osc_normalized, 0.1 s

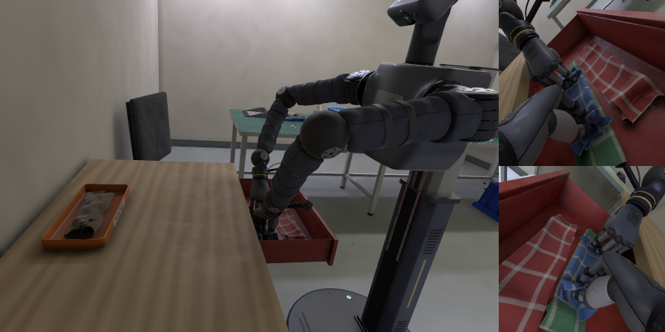R 380 -192 701, 0 2 -100, 6 100 2, 1, tips 14 33 125, 22 49 125, 3 50 126, -13 49 122, -28 51 110. L 389 -64 702, 0 -2 -100, 6 100 -2, 1, tips 15 -33 125, 21 -50 125, 4 -50 126, -13 -50 122, -28 -51 110. Base. Camera 650 769 1279, -19 -91 -36, -98 17 9

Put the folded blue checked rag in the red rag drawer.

[-0.001, -0.010, -0.002, 0.000, 0.000, 0.000, 0.12, 0.000, -0.072, 0.002, -0.003, 0.071, -0.007, 0.004, 0.052, -0.004, 0.002, 0.053, -0.005, 0.006, 0.062, -0.003, 0.002, 0.009, -0.003, 0.000, 0.000, 0.000, 0.08, -0.001, 0.072, 0.002, -0.001, -0.064, -0.002, 0.001, -0.058, -0.002, -0.003, -0.054, -0.008, 0.009, -0.059, -0.005, 0.000, 0.000, 0.000]
